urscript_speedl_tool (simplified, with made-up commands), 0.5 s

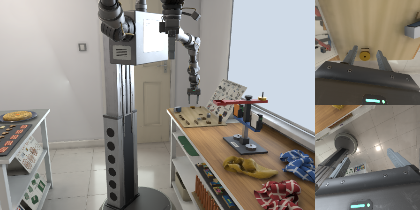R 51 71 973, 0 100 0, -3 0 -100, 110. L 307 558 2170, 0 100 0, -100 0 8, 56. Base. Camera 629, 0 26 97, 100 0 0

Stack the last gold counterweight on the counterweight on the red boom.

right: speedl(in_tool([0.000, 0.000, 0.000, 0.00, 0.00, 0.00]), a=5)
right: rq_move(0)
left: speedl(in_tool([-0.079, 0.001, 0.024, 0.00, 0.01, 0.02]), a=5)
left: rq_move(124)
set_base([0.000, 0.000, 0.000])
